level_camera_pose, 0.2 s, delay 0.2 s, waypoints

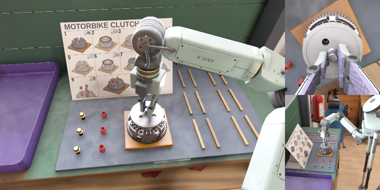R 14 458 386, 0 100 0, 91 0 -42, 16. Camera 590, 0 72 69, 100 0 0
R504615346500600500591500458016

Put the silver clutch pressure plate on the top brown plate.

R503620346500600500591500458007
